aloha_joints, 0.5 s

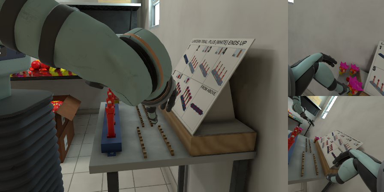R joints 92 60 -108 55 -12 69 75, 622 -248 957, -2 45 -89, 47 79 39, 30, tips 13 18 105, 18 60 105, 4 61 105. L joints 93 107 -128 133 -13 -59 -140, 462 395 962, 77 -47 -43, -53 -85 0, 68, tips 13 1 104, 18 -80 105, 3 -80 105. Torso joints 230. Base. Camera 627 -648 1107, -9 96 -28, 100 10 0
[1.615, 1.871, -2.232, 2.317, -0.224, -1.031, -2.442, 0.84, 0.013, 0.001, 0.104, 0.018, -0.080, 0.105, 0.003, -0.080, 0.105, 1.598, 1.050, -1.881, 0.956, -0.206, 1.198, 1.303, 0.38, 0.013, 0.018, 0.105, 0.018, 0.060, 0.105, 0.004, 0.061, 0.105, 0.230, 0.000, 0.000, 0.000]

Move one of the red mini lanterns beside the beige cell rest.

[1.616, 1.867, -2.231, 2.315, -0.221, -1.032, -2.442, 0.85, 0.013, 0.001, 0.104, 0.018, -0.080, 0.105, 0.003, -0.080, 0.105, 1.596, 1.045, -1.881, 0.947, -0.207, 1.204, 1.301, 0.38, 0.013, 0.017, 0.105, 0.018, 0.060, 0.105, 0.004, 0.060, 0.105, 0.230, -0.043, 0.146, -0.237]
